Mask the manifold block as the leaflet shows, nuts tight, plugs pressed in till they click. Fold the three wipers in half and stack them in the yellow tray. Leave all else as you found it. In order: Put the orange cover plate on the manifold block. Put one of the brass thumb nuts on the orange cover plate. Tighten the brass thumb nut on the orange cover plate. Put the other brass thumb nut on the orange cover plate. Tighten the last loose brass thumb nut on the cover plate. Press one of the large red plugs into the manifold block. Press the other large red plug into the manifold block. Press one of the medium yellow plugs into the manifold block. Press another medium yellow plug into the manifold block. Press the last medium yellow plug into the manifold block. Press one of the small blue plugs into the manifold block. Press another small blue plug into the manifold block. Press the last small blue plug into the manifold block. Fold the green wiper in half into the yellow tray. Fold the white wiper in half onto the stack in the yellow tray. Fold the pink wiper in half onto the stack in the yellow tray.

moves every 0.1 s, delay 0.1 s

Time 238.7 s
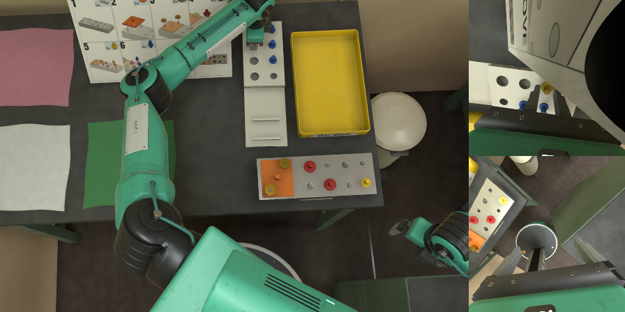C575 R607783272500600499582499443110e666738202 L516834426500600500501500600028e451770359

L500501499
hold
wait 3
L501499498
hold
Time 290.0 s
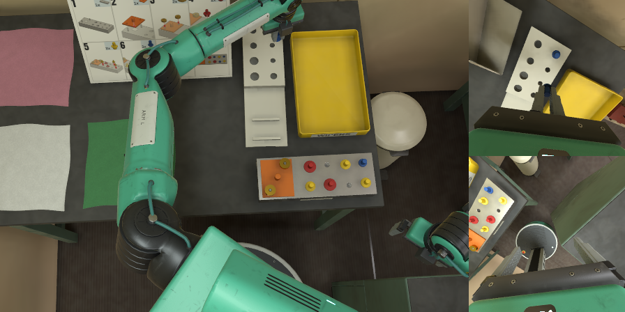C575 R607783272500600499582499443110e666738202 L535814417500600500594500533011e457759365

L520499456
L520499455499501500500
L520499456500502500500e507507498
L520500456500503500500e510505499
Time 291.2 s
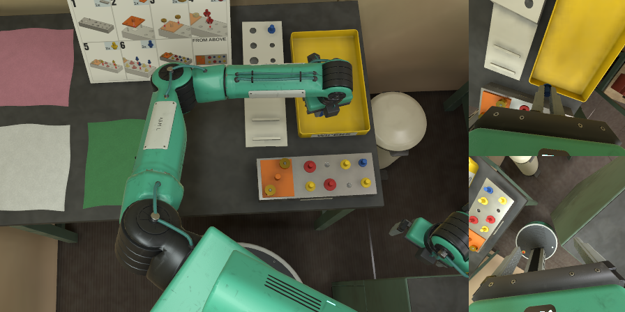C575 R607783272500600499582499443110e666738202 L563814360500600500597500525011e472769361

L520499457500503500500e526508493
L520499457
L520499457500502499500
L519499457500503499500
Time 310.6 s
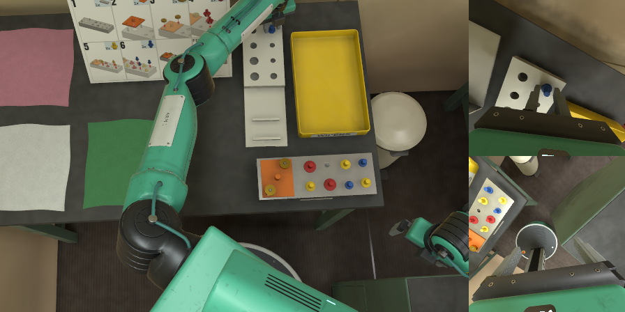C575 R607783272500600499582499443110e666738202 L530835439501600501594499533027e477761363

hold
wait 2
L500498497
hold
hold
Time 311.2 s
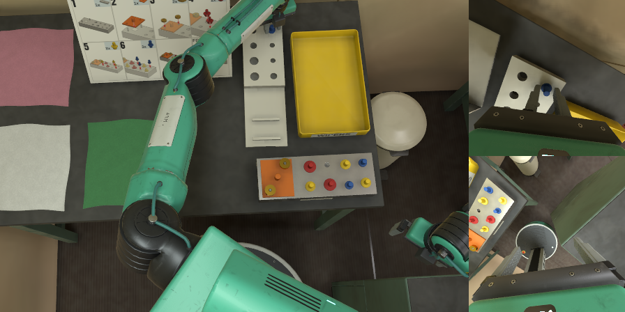C575 R607783272500600499582499443110e666738202 L530835438501600501594499533027e477761363

hold
L500499499500500500472
hold
hold
hold
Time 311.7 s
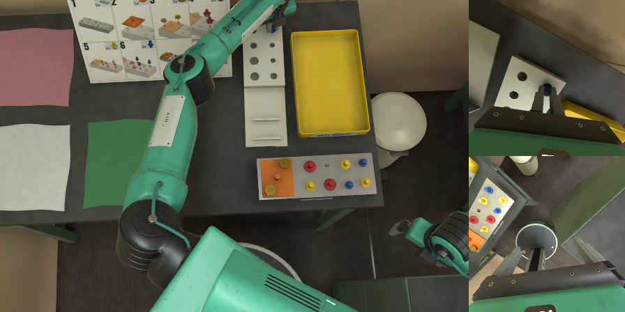C575 R607783272500600499582499443110e666738202 L530835439501600501594499533012e477761363

hold
hold
L499493498
L499485498
L499475498
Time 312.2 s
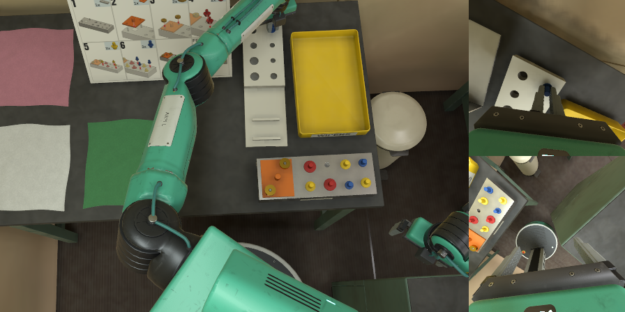C575 R607783272500600499582499443110e666738202 L531832439501600501594499533011e476760364

L499467497
L501461490499500501500
L505461480e485488505
L510474467
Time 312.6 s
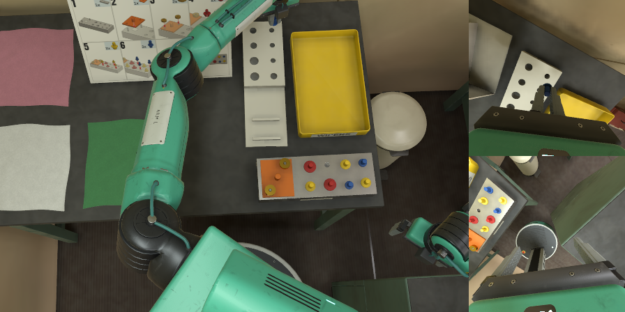C575 R607783272500600499582499443110e666738202 L532816434500600501594500533011e468756366

L513489457
L515498452
L516499452
L516500452499502500500
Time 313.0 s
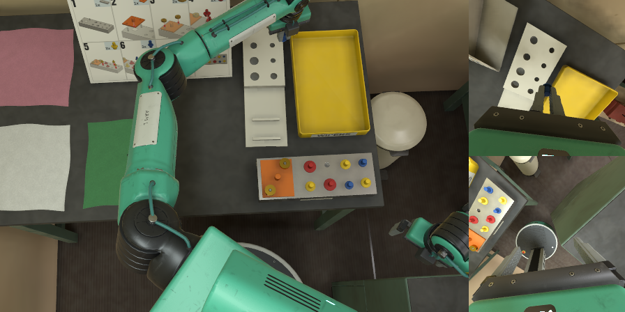C575 R607783272500600499582499443110e666738202 L539814415500600501594500533011e460760365

L516500452499503500500e497507497
L516500452499503500500e500506498
L516500452499503500500e503508497
L516500452499503500500e506509497
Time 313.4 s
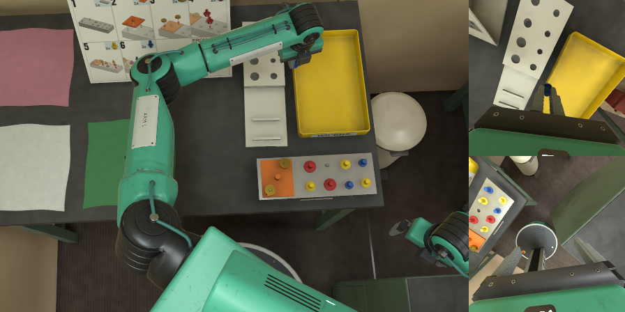C575 R607783272500600499582499443110e666738202 L546814395500600500596500529011e458763363

L516499453500503500500e508508497
L516499453500503500500
L516499453
L516500453499502500500
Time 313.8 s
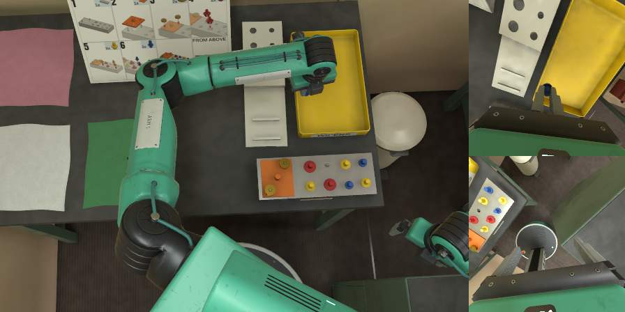C575 R607783272500600499582499443110e666738202 L553814374500600501597500525011e462767362

L516499454499503500500
L516499453500503500500
L516499453500503500500e520507496
L516499454500503500500
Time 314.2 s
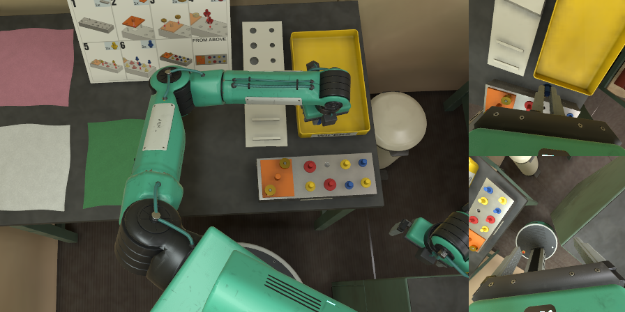C575 R607784272500600499582499443110e666738202 L561814354500600500598500521011e469771360

L515499455500503500500
L512502459
L509503466499502500500
L505505476
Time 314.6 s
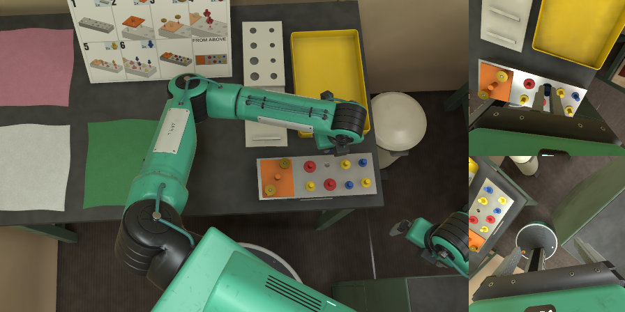C575 R607784272500600499582499443110e666738202 L567815336500600500599500517011e478775357

L501507485
L499504493500500499500
hold
hold
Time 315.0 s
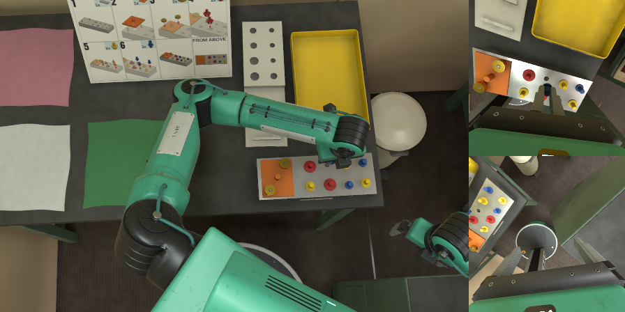C575 R607783272500600499582499443110e666738202 L567817332500600500599500517011e479777355

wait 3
L498500500
L498500501
hold
hold
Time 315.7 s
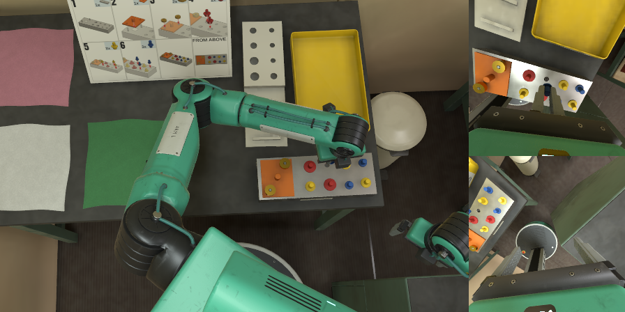C575 R607783272500600499582499443110e666738202 L567817333500600500599500517011e479777355

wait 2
L499500500
L499502499
L498503499
L498503499
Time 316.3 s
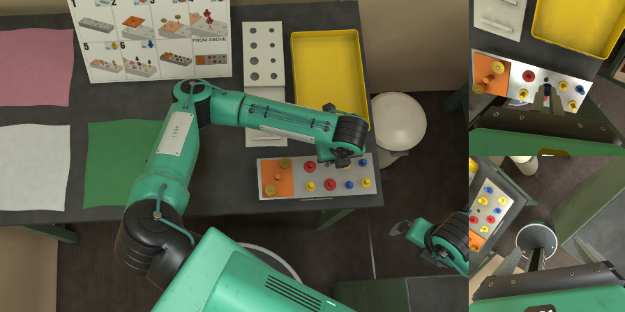C575 R607784272500600499582499443110e666738202 L567818333500600500599500517011e478777355

L499504499
L499505499
L499505499
L498505499
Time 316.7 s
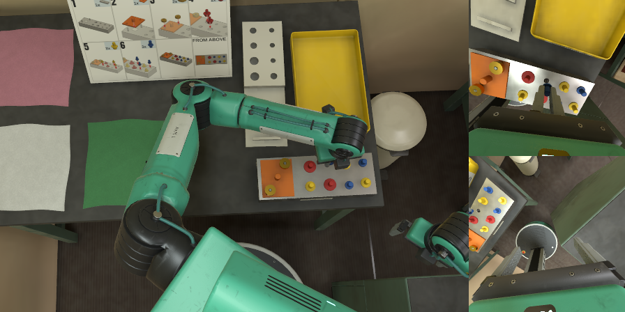C575 R607783272500600499582499443110e666738202 L567820332500600500599500517011e478778355

L498505499
L499505500
L499505500
L499505499501500500500
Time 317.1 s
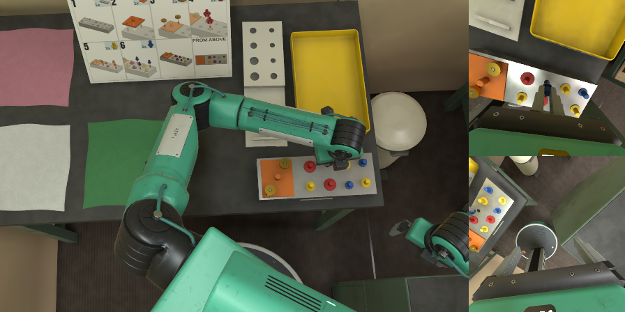C575 R607783272500600499582499443110e666738202 L567823332500600500599500517011e478779354

L499505499
L499505499
L499505500
L499505500
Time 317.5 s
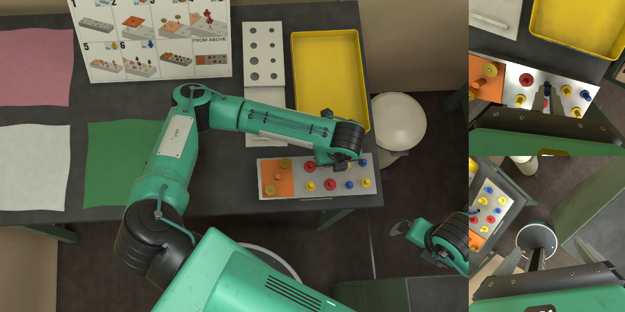C575 R607783272500600499582499443110e666738202 L567825332500600501599500517011e478780353

L498505500
L498505499
L499505499
L499498500
